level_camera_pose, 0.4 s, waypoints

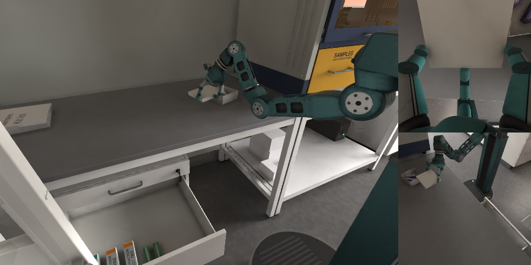R 77 397 989, -4 98 19, 100 2 7, 99, tips 0 -84 152, 74 43 151, 3 -2 142. Camera 1338, 0 52 85, 100 0 0
R519599497496598519600502507099t500500500i500500500m500500500

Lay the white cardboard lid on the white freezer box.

R547596524483597518597513519085t500504502i494497502
